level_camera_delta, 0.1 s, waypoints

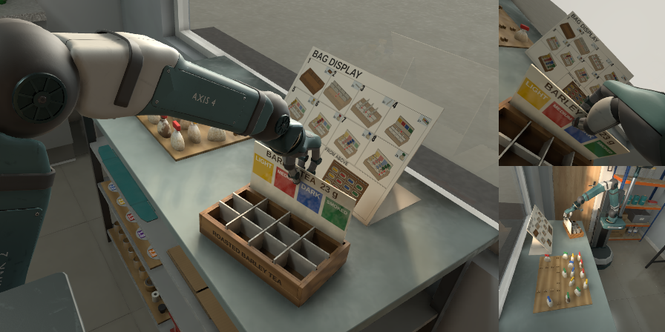R 124 489 674, 8 99 10, 71 -13 70, 0, tips 14 38 124, 21 52 126, 4 53 125. Base. Camera 642, 3 57 82, 100 -5 0

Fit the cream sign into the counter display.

R499506500500499499500t501507498i500496498m500497499 B500500500
